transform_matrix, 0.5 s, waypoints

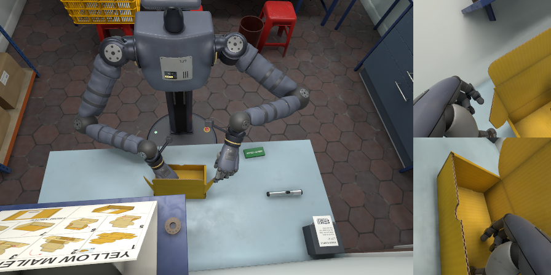R 482 -60 18, 8 -8 -99, 70 71 0, 31, tips 16 15 125, 15 78 125, 6 43 74, -10 40 66, -21 39 60. L 516 127 206, 14 -25 -96, -97 17 -18, 29, tips 15 -16 124, 15 -77 126, 6 -43 74, -10 -40 66, -21 -40 59. Base. Camera 799 12 1071, -45 10 -89, 9 99 6
right matrix: -0.706 0.704 0.083 0.482 0.699 0.710 -0.083 -0.060 -0.117 0.000 -0.993 0.018; gripper: 0.031; thumb: 0.016 0.015 0.125; index: 0.015 0.078 0.125; middle: 0.006 0.043 0.074; ring: -0.010 0.040 0.066; little: -0.021 0.039 0.060
left matrix: -0.210 -0.968 0.136 0.516 -0.953 0.172 -0.251 0.127 0.219 -0.182 -0.959 0.206; gripper: 0.029; thumb: 0.015 -0.016 0.124; index: 0.015 -0.077 0.126; middle: 0.006 -0.043 0.074; ring: -0.010 -0.040 0.066; little: -0.021 -0.040 0.059
base: 0.000 0.000 0.000

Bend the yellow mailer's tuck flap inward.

right matrix: -0.709 0.700 0.085 0.484 0.695 0.714 -0.083 -0.063 -0.119 0.000 -0.993 0.005; gripper: 0.016; thumb: 0.010 0.019 0.125; index: 0.016 0.078 0.125; middle: 0.006 0.043 0.075
left matrix: -0.102 -0.976 0.192 0.564 -0.985 0.072 -0.155 0.088 0.138 -0.205 -0.969 0.245; index: 0.015 -0.077 0.125; middle: 0.007 -0.043 0.074
